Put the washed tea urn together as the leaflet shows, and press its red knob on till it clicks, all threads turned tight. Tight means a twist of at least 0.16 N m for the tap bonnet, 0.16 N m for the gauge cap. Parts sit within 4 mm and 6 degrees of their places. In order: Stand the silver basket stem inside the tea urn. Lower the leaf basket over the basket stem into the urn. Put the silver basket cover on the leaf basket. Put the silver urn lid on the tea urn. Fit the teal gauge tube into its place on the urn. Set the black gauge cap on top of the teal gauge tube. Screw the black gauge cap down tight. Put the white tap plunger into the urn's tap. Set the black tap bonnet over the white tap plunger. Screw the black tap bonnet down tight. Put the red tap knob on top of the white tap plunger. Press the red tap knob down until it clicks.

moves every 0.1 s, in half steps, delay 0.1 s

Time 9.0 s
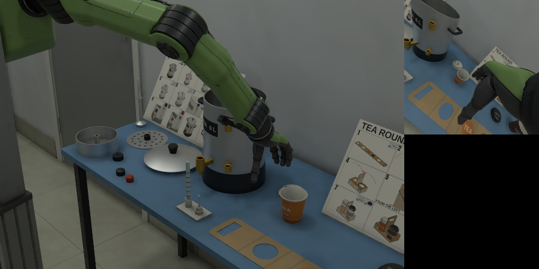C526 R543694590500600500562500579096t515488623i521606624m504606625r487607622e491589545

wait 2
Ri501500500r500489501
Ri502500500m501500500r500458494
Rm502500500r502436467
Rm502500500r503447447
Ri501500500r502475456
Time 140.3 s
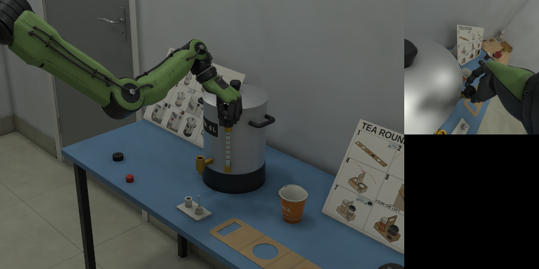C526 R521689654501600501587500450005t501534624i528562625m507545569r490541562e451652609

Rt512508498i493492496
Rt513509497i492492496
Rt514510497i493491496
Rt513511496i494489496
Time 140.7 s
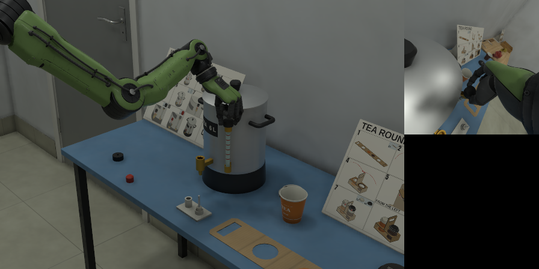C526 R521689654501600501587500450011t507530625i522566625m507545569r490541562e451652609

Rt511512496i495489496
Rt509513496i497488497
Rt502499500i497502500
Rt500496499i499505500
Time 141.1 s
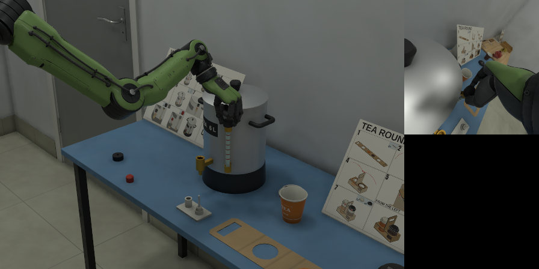C526 R521689654501600501587500450014t514528625i515567625m507545569r490541562e451652609

Rt498496500i501505500
Rt493498500i507502500
Rt487503500i513497500
Rt484507500i515493500
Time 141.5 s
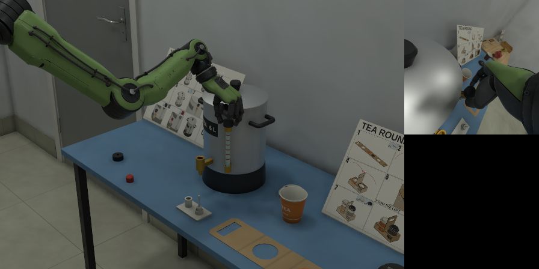C526 R521689655501600501587500450019t508525624i522571625m507545569r490541562e451652609

Rt489509500i511491500
Rt497510500i503491499
Rt506512499i496489498
Rt510513499i493488497
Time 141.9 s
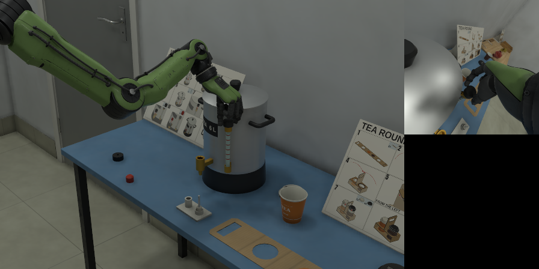C526 R521689655501600501587500450004t498535625i531561625m507545569r490541562e451652609

Rt511508500i494491498
Rt511507499
Rt512507499i494492497
Rt512507498i493492496
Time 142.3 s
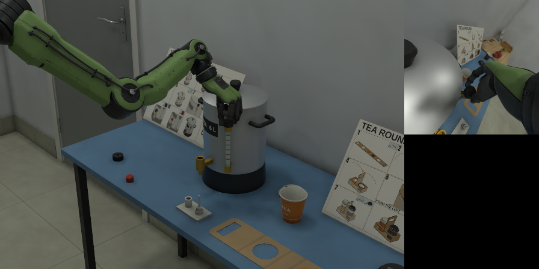C526 R521689654501600501587500450006t501533625i528563626m507545569r490541562e451652609

Rt513508498i493492496
Rt513510497i493491496
R498500501t513511496i494490496
Rt511512496i494489497
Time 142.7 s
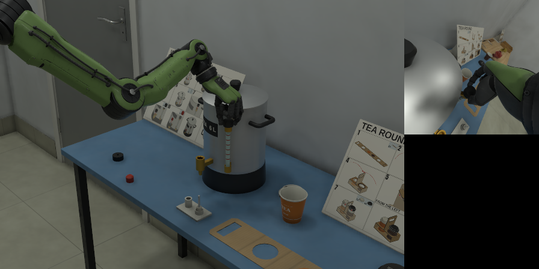C526 R521689654501600501587500450012t509529625i521566625m507545569r490541562e451652609

Rt510513496i496488497
Rt503499500i497501500
Rt501497500i499504500
Rt499496500i500505500
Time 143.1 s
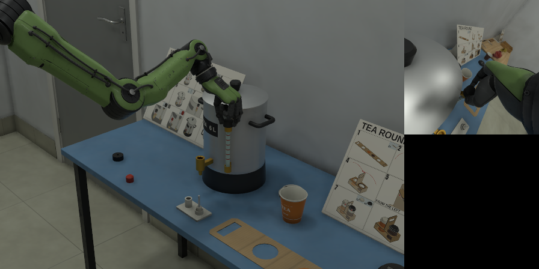C526 R521689654501600501587500450015t514527625i515569625m507545569r490541562e451652609

Rt496497500i504503500
Rt489501500i510499500
Rt485506500i515494500
Rt485509499i513492499
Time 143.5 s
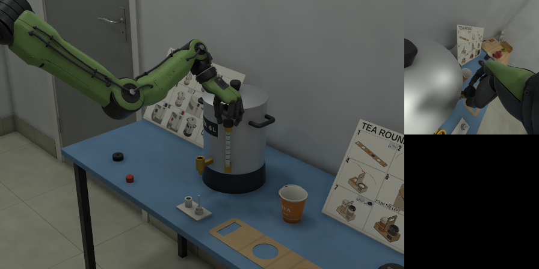C526 R521689655501600501587500450017t504526625i525570625m507545569r490541562e451652609

Rt493509499i506491499
Rt503511499i499490498
Rt510512499i494488497
Rt512508500i494490498
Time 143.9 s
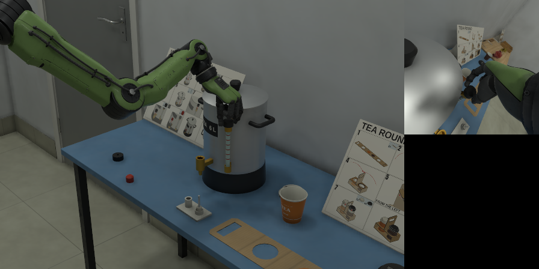C526 R521689655501600501587500450003t499535624i531561624m507545569r490541562e451652609

Ri494491498
Rt511507499i494491497
Rt511507499i493491497
Rt512508498i492491496
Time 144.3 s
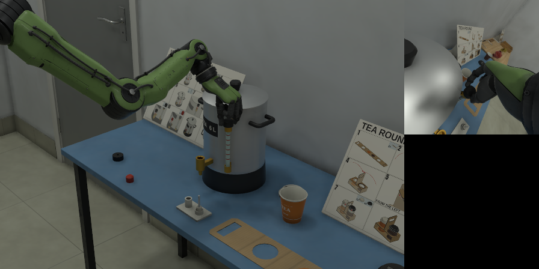C526 R521689654501600501587500450007t502533625i527563625m507545569r490541562e451652609

Rt513509497i492491496
Rt513510497i493490496
Rt512512496i494489496
Rt510513496
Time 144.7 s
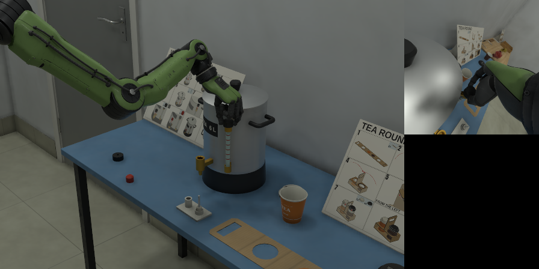C526 R521689654501600501587500450012t510529625i518567625m507545569r490541562e451652609

Rt504500500i497501500
Rt502498499i499503500
Rt500496499i499505500
Rt498497500i502503500
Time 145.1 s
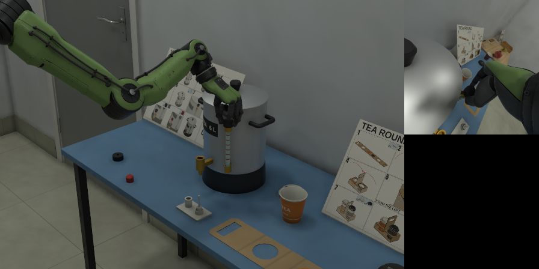C526 R521689654501600501587500450016t514526624i515570625m507545569r490541562e451652609

Rt492499500i508501500
Rt486504500i513496500
R500500500t485508500i515492500
Rt490509500i510491500
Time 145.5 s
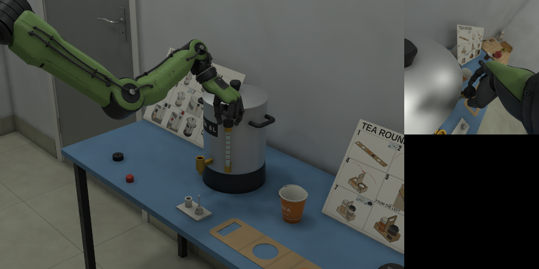C526 R521689655501600501587500450012t499529625i530567625m507545569r490541562e451652609

Rt499510500i502490499
Rt508512499i495488497
Rt510513498i492488496
Rt511508499i494491497
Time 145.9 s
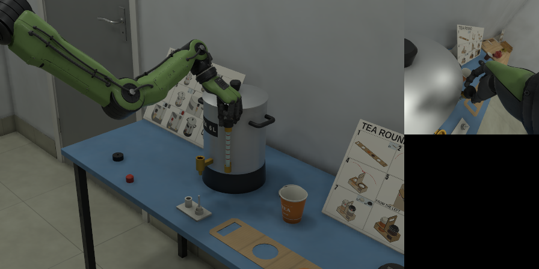C526 R521689655501600501587500450003t499535624i530561625m507545569r490541562e451652609

Rt511507499i494492497
Rt512507499i494492497
Rt512507499i493492497
Rt513509498i493491497
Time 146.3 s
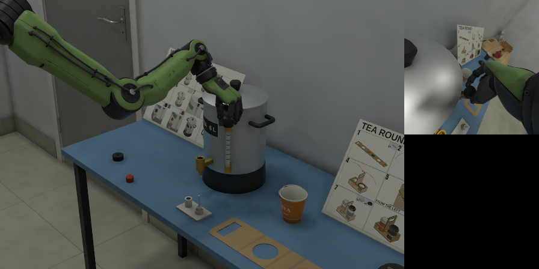C526 R521689655501600501587500450007t502532625i526564625m507545569r490541562e451652609

Rt513510497i493491496
Rt513511496i494490496
Rt511513496i494489496
Rt509513496
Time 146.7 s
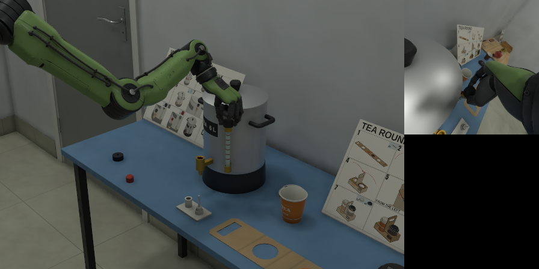C526 R521690654501600501587500450013t513528625i516567625m507545569r490541562e451652609

Rt502499500i497502500
Rt501496499i500505500
Rt499496499
Rt494498499i505502500
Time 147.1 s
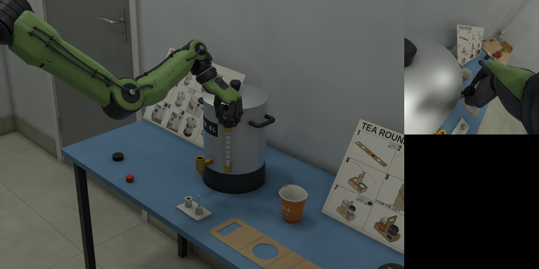C526 R521689655501600501587500450018t514525624i515571625m507545569r490541562e451652609

Rt488502500i511498500
Rt484507500i515494500
Rt486508500i513492500
Rt495510500i505491499
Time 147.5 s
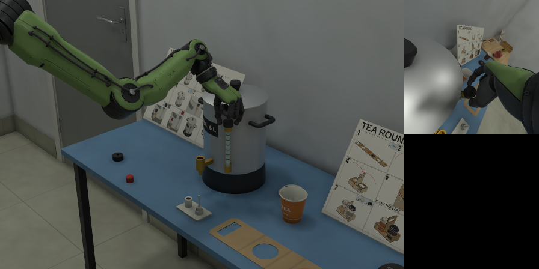C526 R521689655501600501587500450012t498529624i530566625m507545569r490541562e451652609

Rt505512499i498489498
Rt511513499i493487497
Rt512508500i494491498
Ri494492498
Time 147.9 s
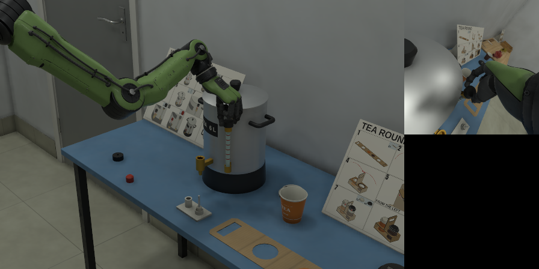C526 R521689654501600501587500450002t499536624i530561625m507545569r490541562e451652609

Rt512506500i494492497
Rt512507498i493492496
Rt513508497i493491496
Rt513509497i492491496
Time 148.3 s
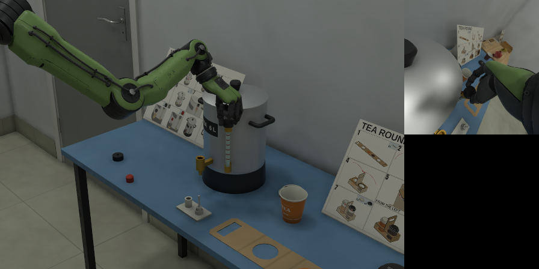C526 R521689654501600501587500450008t504531625i525564625m507545569r490541562e451652609

Rt512511497
Rt511512496i494489496
Rt510513496i496488497
Rt505499500i496501500
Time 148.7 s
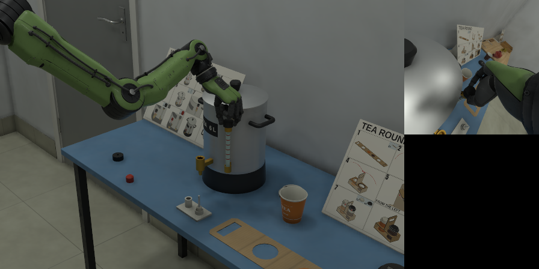C526 R521690654501600501587500450013t510528624i516567625m507545569r490541562e451652609

Rt504497500i498504500
Rt503496500i499505500
Rt499497500i503503500
Rt491500500i509500500
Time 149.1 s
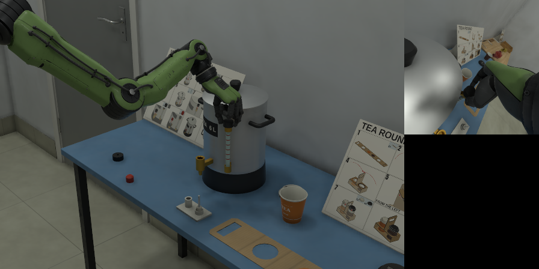C526 R521689655501600501587500450019t513525624i515572625m507545569r490541562e451652609

R500502500t485505500i514495500
Rt485508500i515492500
Rt492509499i509491499
Rt501511499i500490498
